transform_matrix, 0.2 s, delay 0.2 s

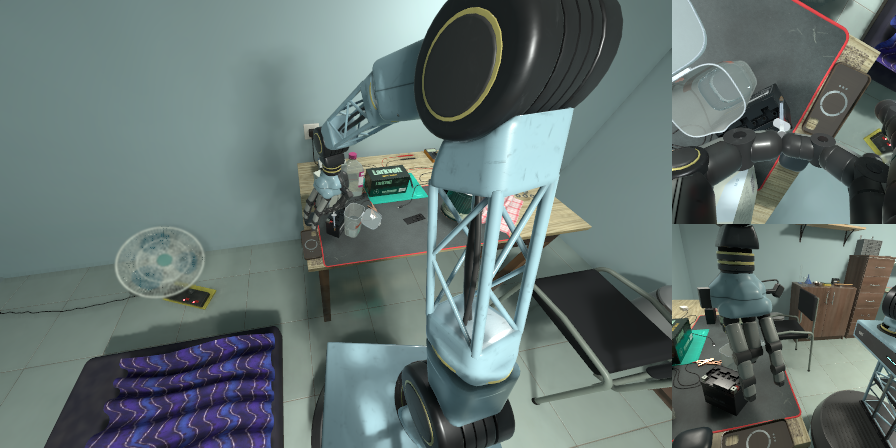R 612 239 909, 0 0 -100, -57 82 0, 0, tips 0 -13 157, 30 94 176, 0 6 159, -30 95 176. Base. Head 2 48. Camera 19 206 1496, 67 2 -74, 3 -100 0
matrix: -0.823 -0.568 -0.001 0.612 -0.568 0.823 -0.003 0.239 0.003 -0.001 -1.000 0.909; gripper: 0.000; thumb: 0.000 -0.013 0.157; index: 0.030 0.094 0.176; middle: 0.000 0.006 0.159; ring: -0.030 0.095 0.176
base: 0.000 0.000 0.000
head: 0.034 0.839

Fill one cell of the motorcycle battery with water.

matrix: -0.823 -0.568 0.008 0.605 -0.568 0.823 0.006 0.244 -0.009 0.000 -1.000 0.906; thumb: 0.000 -0.009 0.155; index: 0.030 0.095 0.176; middle: 0.000 0.000 0.155
head: 0.035 0.839
